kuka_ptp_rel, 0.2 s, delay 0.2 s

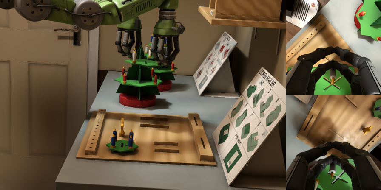R joints -2 15 53 45 117 150 -76, 590 -180 257, 0 -1 -100, -96 -28 0, 0, tips 18 -7 146, 18 6 146, -18 5 146, -18 -9 147. L joints -26 6 62 47 115 154 -12, 512 -12 255, -1 0 -100, 89 45 0, 0, tips 18 8 146, 18 -6 146, -18 -7 147, -18 6 147. Torso joints 826. Base. Camera -83 -1697 578, 35 90 -26, 93 -35 6

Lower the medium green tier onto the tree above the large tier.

R: PTP_REL {A1 0.00, A2 -0.07, A3 0.08, A4 0.02, A5 -0.03, A6 0.04, A7 -0.03}
L: PTP_REL {A1 -0.01, A2 -0.06, A3 0.07, A4 0.01, A5 -0.03, A6 0.03, A7 -0.02}
SET_base({forward -0.3, left 9.6, turn_left -0.06})
